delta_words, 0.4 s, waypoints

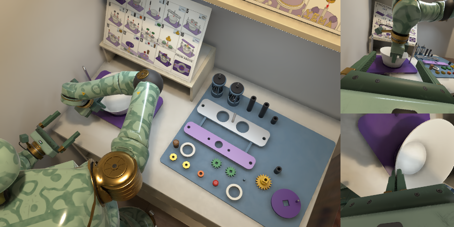R -325 1122 584, 23 94 23, 64 -33 70, 3. L -428 1046 476, 70 -4 72, 72 1 -70, 110. Base. Camera 2025, -4 90 44, 100 4 0

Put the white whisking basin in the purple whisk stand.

R near 1 open 24 L right 0 B500500500
